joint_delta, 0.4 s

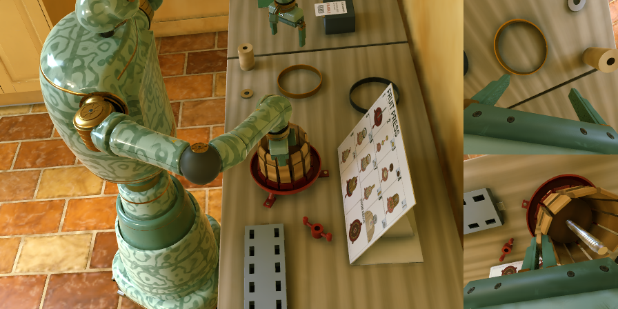R joints 101 34 -108 98 -112 84 -144, 485 -144 167, 3 6 -100, -5 100 6, 7. L joints 107 60 -121 85 -106 83 -129, 496 421 152, 0 0 -100, -79 62 0, 110. Torso joints 372. Base. Camera 602 -1290 1489, -15 66 -74, 99 7 -13

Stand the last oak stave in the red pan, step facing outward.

R504461486467500526494493 B500500500
